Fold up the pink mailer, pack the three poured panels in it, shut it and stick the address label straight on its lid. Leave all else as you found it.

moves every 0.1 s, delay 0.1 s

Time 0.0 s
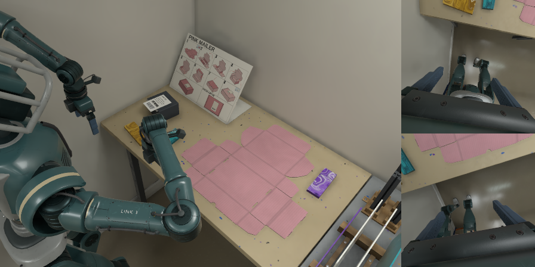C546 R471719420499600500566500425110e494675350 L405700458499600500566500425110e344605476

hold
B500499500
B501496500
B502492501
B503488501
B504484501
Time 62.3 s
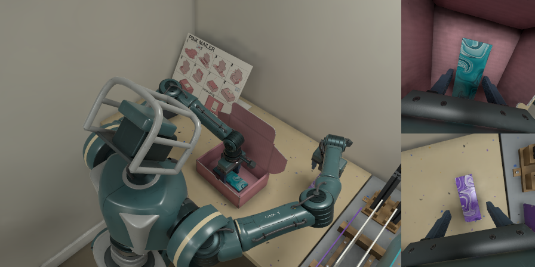C546 R626752441516597518573500431079e582688367 L536767450500600500425500434059e476689492

R500503500 L500458500
R500504500 L493453507500500500535e486474504
R500505499 L482459518
R499506499 L472473528
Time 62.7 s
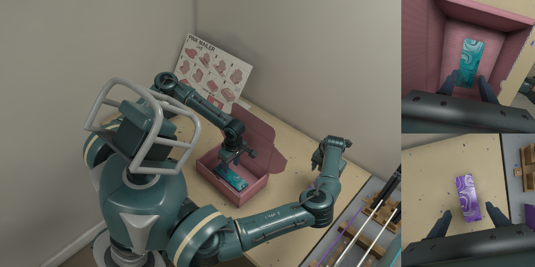C546 R626754441516597518573500431079e582689367 L534750452501600500424501434054e469679495

R499507500 L465489535500501501500
R500509500 L462499539e451501520
R500510499 L460502541e450502516
R499511499 L460502540500501501500e449504513
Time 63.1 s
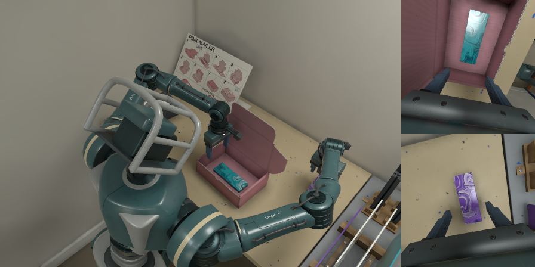C546 R626758441516597518573500431079e582691367 L519745469501600500424500435082e448679503

R499512499 L461501540e449506509
R500513499500500500497 L460501540e450508505
R500514499 L460501539500501501500e450509502
R500513500 L458502536e452509498
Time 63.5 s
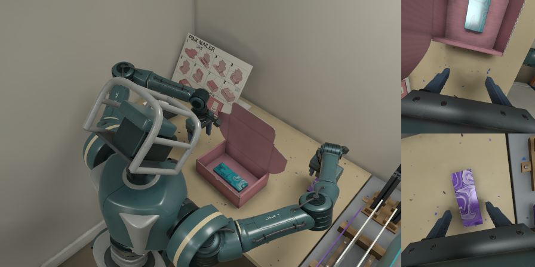C546 R626763440516597517573500431076e582693367 L502745487501600500423500436082e425682506

R500513500 L455503532
R500511500 L452504526
R500508500 L448506520500501501500
R500505500 L447506516
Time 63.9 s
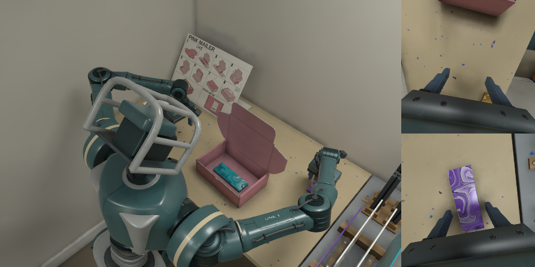C546 R626768440516597517573500431076e582696368 L484747499501600499423500437082e408687503

R500503500 L446506515
R500502500 L446506515
R500502500 L447506515500501501500
R500502500 L447506515
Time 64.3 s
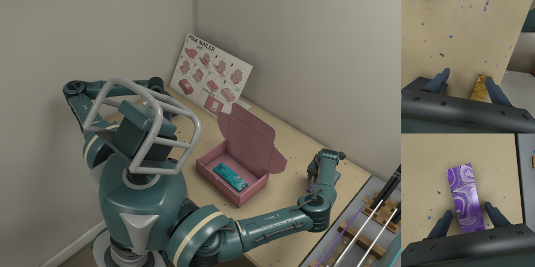C546 R626770441516597518573500431076e582697368 L458750508501600500422500438082e381697490

L447506515e468520467
R500501500 L455506513e474518471
L469504509
R501501500500500500471 L482502505
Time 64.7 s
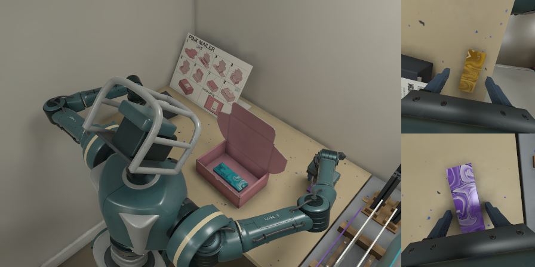C546 R626770441517597517573500431076e582697368 L437752514501600500421501438082e369705477

hold
L499500501
hold
hold
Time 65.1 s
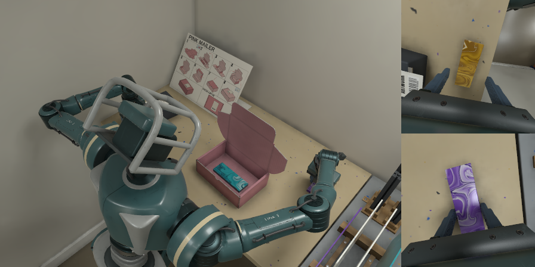C546 R626770441517597518573500431055e582697368 L434752515500600500421500438082e369705476

hold
hold
R500500500500500500490
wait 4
R496492497500502500500
R491482493500506500500
R483470486500511500500
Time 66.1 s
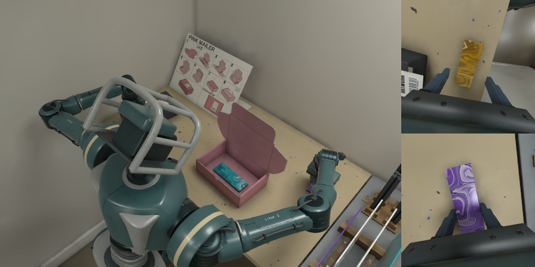C546 R625768440517597517571500429054e583694365 L434752515500600500421500438082e369705477

R474465479500516500500
R466471472500520500500
R459481467500523501500
R456487465500524501500e499482469
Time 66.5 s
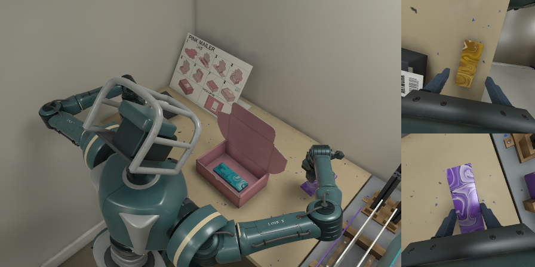C546 R612755430521597512550500414054e584683351 L434752515500600500421500438082e369705477

R456489464500524501500e497483472
R456489464500524500500e496485475
R455489464500524500500
R455489465500524501500
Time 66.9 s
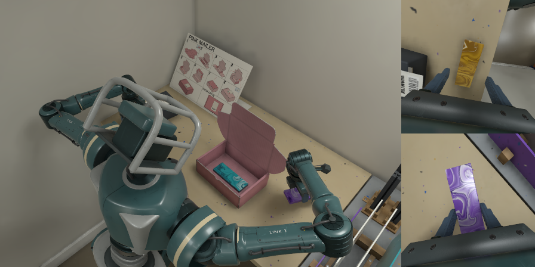C546 R592750415525597505516501401054e582677339 L434752515500600500421500438082e369705477

R454489469500524501500
R452491487500525501500
R452493509499525501500e498484536
R456495529499521501500e495484556
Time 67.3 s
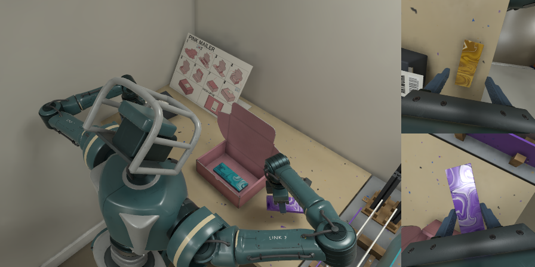C546 R574746405524597497484501401054e582674338 L434752515500600500421500438082e369705477

R462498541500518500500e491488563
R465499545501517500500e486493563
R465499547501517500500e482496560
R465499546501516500500e478499556
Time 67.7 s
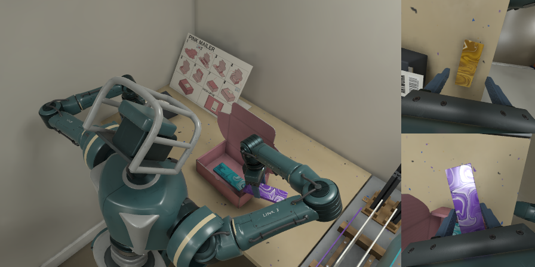C546 R557744421522597489455500411054e578669364 L434752515500600500421500438082e369705477

R465500546501516500500e474502553
R465501546501516501500e472505549
R466504544501516501500
R474521534501512500500
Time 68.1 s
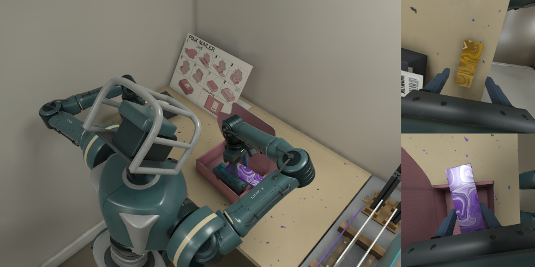C546 R540744444517597483432499427054e563671393 L434752515500600500421500438082e369705477

R483539523501508500500
R493546511501504500500
R499543504
R501528500
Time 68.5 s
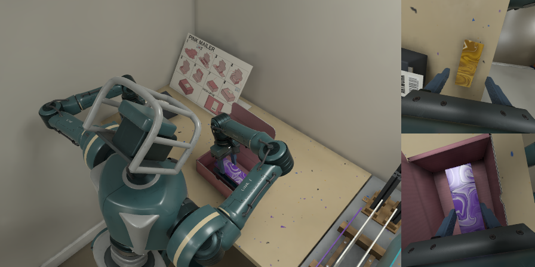C546 R534758452516597481424500435054e559679401 L434752515500600500421500438082e369705477

R501513500
R500504500
hold
hold
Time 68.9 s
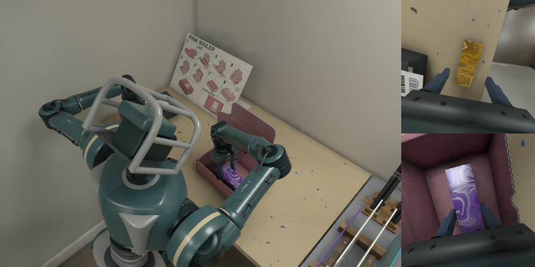C546 R534765452516597482424500435054e559683403 L434752515500600500421500438082e369705476

R500499500
R500496500500500500513
R500496500
hold
hold
